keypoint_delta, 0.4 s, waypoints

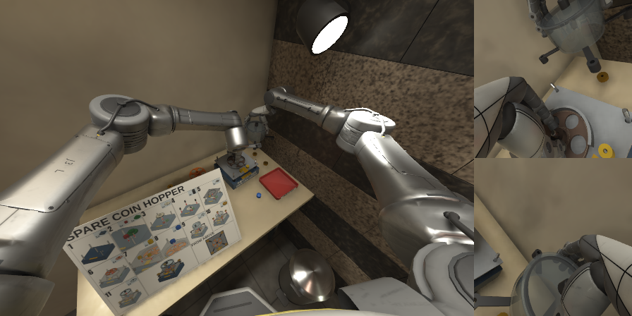R 100 485 715, 0 100 0, -82 0 57, 104, tips 9 -12 130, 26 114 132, 7 111 136, -11 112 131. L -5 554 558, 0 100 0, 18 0 -98, 6, tips 16 -34 134, 17 -65 135, 7 -47 74, -11 -44 66. Base. Head -10 44. Camera 647, 0 70 72, 100 0 0

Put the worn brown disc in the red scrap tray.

R500499500492501505508501494t494510501i499488504m500489501r500500500 L500495501499500505501500493t501481494i503518493m500500495r500499495 B500500500 E500501
